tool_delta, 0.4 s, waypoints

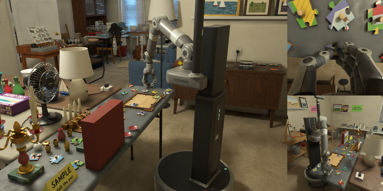R 45 690 2189, 0 100 0, -94 0 35, 9, tips 0 -16 175, 30 14 178, 0 16 178, -30 14 178. Base. Camera 722, -1 34 94, 100 2 0

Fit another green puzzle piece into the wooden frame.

R500500487499499500491t500502499i500499500m500497499r500499500
